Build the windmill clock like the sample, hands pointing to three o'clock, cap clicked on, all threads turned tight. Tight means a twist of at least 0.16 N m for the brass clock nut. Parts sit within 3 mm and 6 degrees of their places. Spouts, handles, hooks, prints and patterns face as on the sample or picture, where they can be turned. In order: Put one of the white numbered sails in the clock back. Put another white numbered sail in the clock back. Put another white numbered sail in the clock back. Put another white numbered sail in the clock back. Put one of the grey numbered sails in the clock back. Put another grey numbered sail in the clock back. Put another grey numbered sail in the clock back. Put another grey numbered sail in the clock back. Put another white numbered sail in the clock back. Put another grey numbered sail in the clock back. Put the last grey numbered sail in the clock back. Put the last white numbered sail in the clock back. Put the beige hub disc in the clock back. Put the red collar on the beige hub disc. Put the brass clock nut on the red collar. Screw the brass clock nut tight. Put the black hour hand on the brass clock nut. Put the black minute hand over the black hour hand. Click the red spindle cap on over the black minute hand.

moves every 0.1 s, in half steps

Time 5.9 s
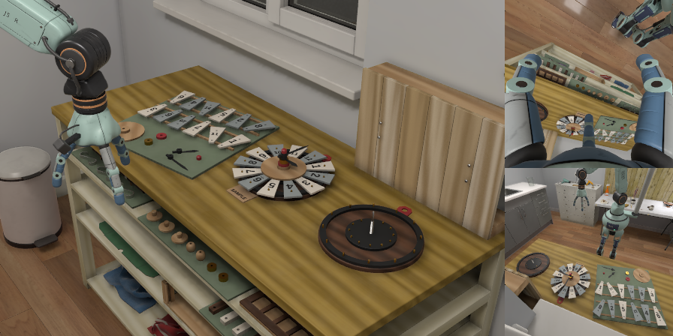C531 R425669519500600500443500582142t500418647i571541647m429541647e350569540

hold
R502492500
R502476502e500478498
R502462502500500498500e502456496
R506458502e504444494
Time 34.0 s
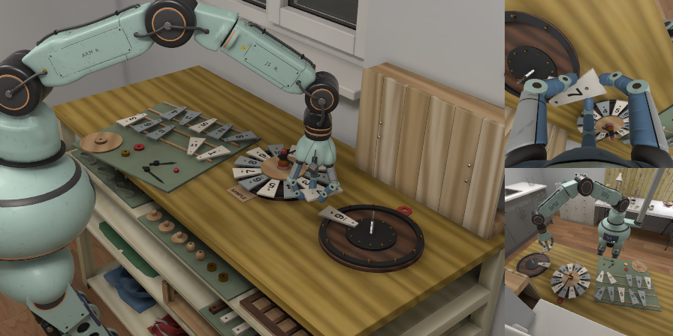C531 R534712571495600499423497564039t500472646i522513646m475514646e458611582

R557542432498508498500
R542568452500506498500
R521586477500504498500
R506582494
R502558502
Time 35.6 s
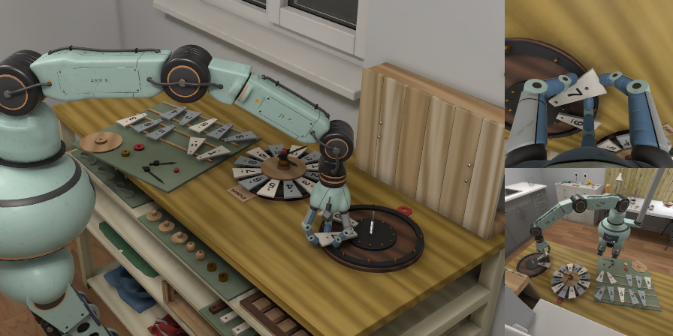C531 R541736562496600498425499566039t500472646i523513646m475513646e465639576

R500502500
hold
hold
Rt500507498i493495497m509494497
Rt500502499i497498499m503498499
Rt500499500i501501500m499501500
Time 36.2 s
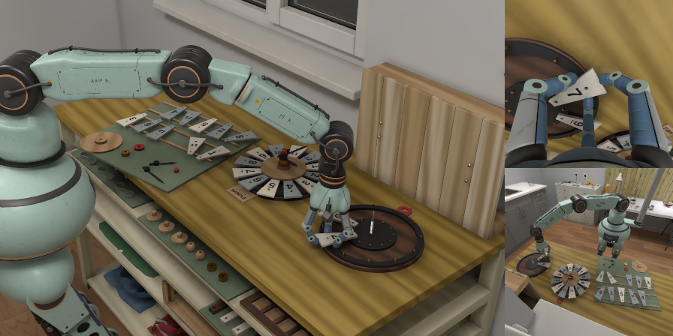C531 R541736562496600498425499566039t500471646i523512646m475513646e465639576

Rt500497500i503502500m497502500
Rt500497500
Ri502501500
Ri503502500
Rm499501500
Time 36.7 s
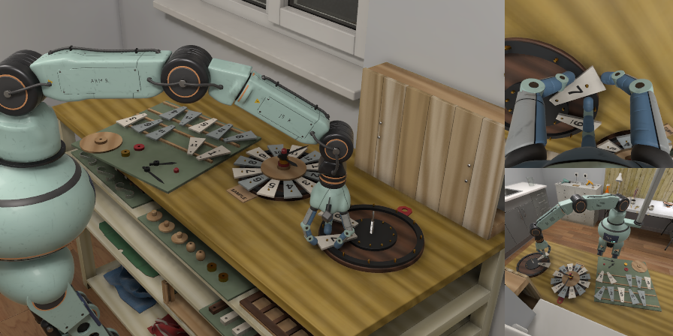C531 R541736562496600498425499566047t500468646i526514646m472515646e465639576

R500498500
R500484500t500499500i502501500
R500466500
R496438504m500501500
R487416514
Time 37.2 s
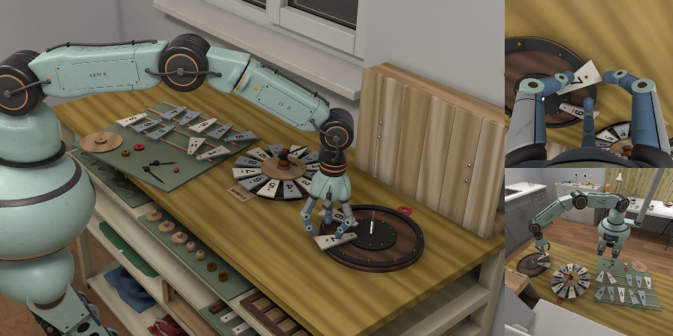C531 R540726563496600498425499566050t500467646i529516646m471516646e464633576

R467424537500498500500
R446446560500494500500
R433474575500494500500
R427492581500494500500
R425502581500492502500
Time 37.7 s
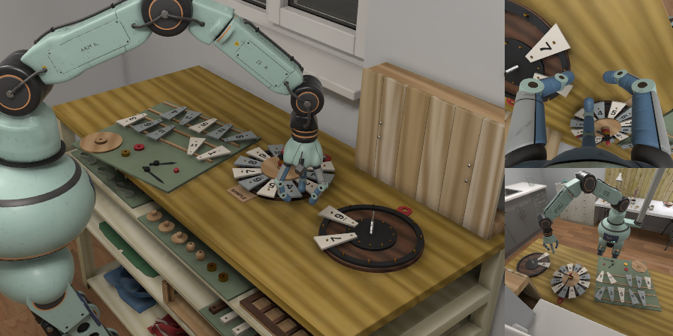C531 R524717581498600497422500562050t500467646i529516646m472516646e456606586

R425504581502492502500
R425504581502494500500
R427502581502494500500
R427502581502494502500
R427504581500494502500
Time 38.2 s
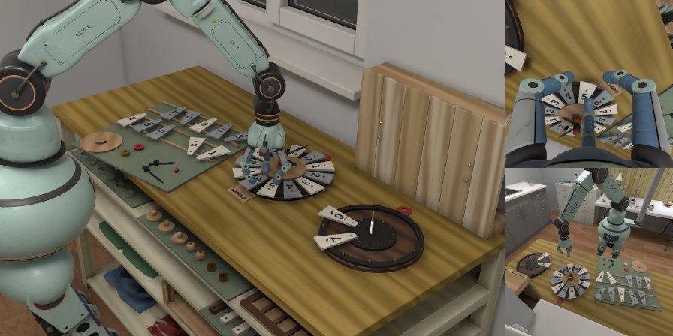C531 R506718601498600498418499558050t500467646i529516646m472516646e447593598

R427504581500494500500
R427502583502494500500
R427502581502492500500
R427502581502492502500
R425502581502494502500
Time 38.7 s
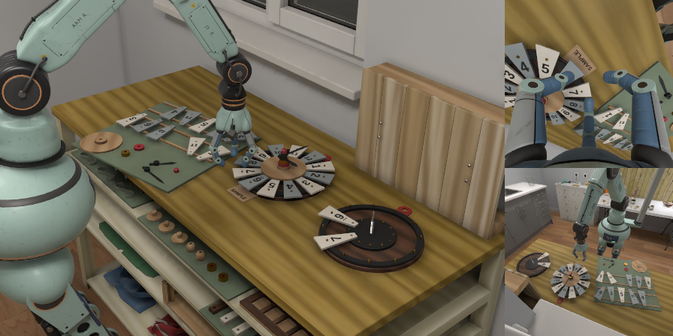C531 R484718626498600498415499552050t500467646i529516646m472516646e438586611

R425504581502494500500
R427502581500494500500
R427502581500494500500
R427504583502494500500
R427504581502494502500
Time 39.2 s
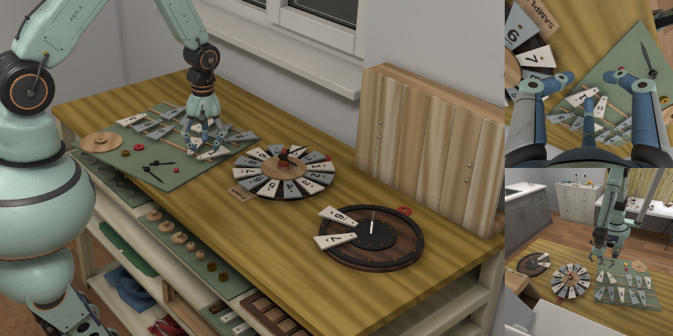C531 R464719648499600498412500547050t500467646i529516646m472516646e428583623

R425502581502492502500
R425502581502492500500
R427504581502494500500
R427504581502494500500
R425502581502494500500
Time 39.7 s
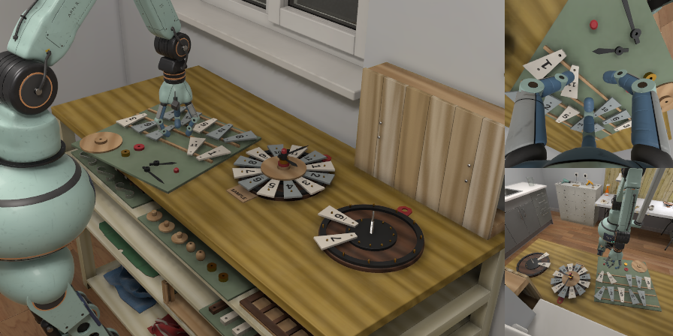C531 R446720668500600499409500542050t500467646i529516646m472516646e417583636

R425502581502494502500
R427504581502494502500
R427502581502494500500
R425502579500492500500
R425502581500492500500
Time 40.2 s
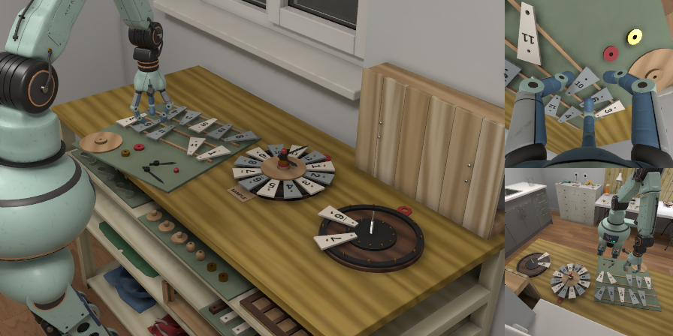C531 R423721693500600499406500535050t500467646i529516646m472516646e405586648

R427504583502494500500
R427504581502494500500
R425506581502494500500
R429512577502494502500
R441536564502494502500
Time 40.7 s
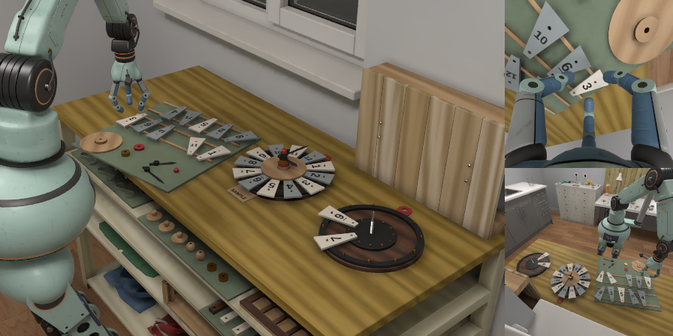C531 R404723715500600499405500530050t500467646i529516646m472516646e394593660

R456558548502496500500
R477556527
R492542510
R500520500
hold
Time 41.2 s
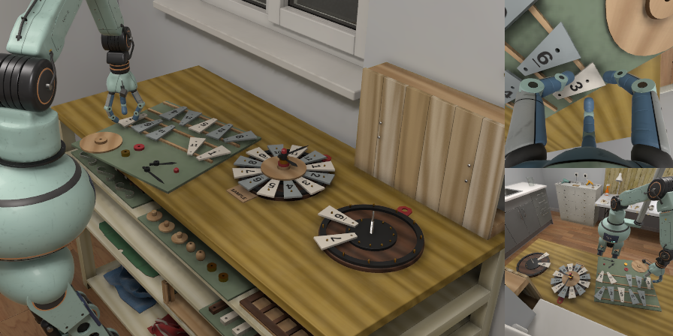C531 R399734720500600500404500529050t500467646i529516646m472516646e391603667

R500500498
hold
hold
hold
R502510500
R504522498500498502500
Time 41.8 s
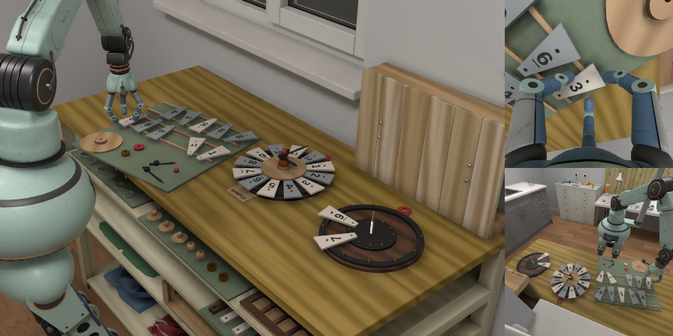C531 R399735720500600500404500529050t500467646i529516646m472516646e391604667

R502522498
R500516500500500500500
hold
hold
hold
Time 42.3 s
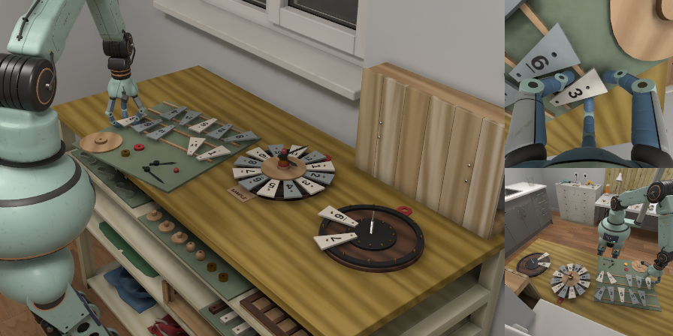C531 R400739719500600500404500528050t500467646i529516646m472516646e392606669

Rt500505500i497499500m503498500
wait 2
Rt500504500i497498500m503498500
Rm503498500
Rt500499500i497498500m499500500
Rt500503499i497498499m504498499
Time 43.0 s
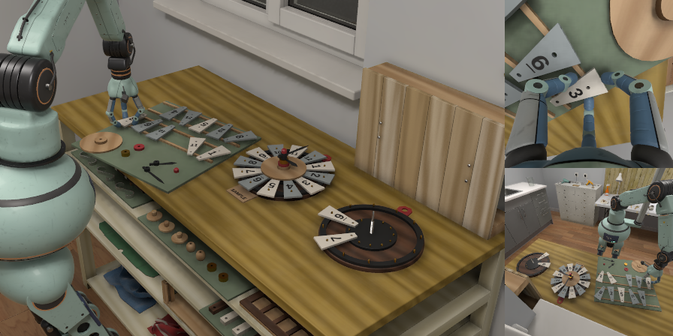C531 R400739719500600500404500528042t500472647i525515646m474515647e392606668

Rt500508497i492495497m509494496
Rt500512495i488493495m515492494
Rt500511496m513492495
hold
Rm512491495
R500494500i489494496
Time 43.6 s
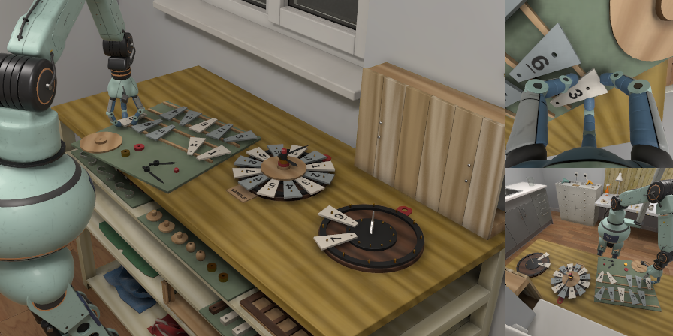C531 R400739719500600500404500528039t500473646i524514646m476515646e392606669

R500482500
R500464500
R500442500
R500428500
R500424498
